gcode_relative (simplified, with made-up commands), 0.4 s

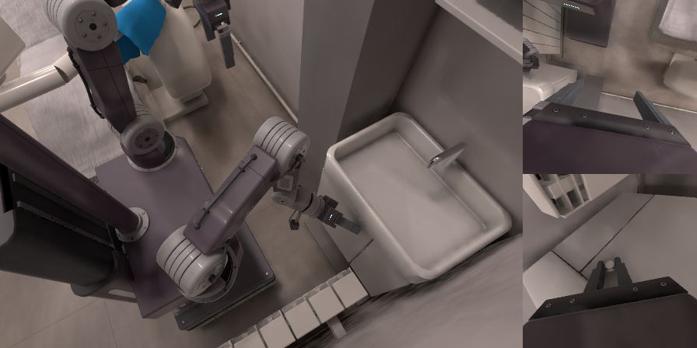R 480 -243 632, 57 -59 -57, 0 70 -72, 23. L 342 262 1005, 0 0 -100, 0 100 0, 110. Camera 165 -377 1552, 16 43 -89, 88 -48 -8

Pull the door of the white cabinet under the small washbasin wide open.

T1 G91 G1 X-30.0 Y6.7 Z-0.1 A0.5 B-0.1 C-8.6 S0.1
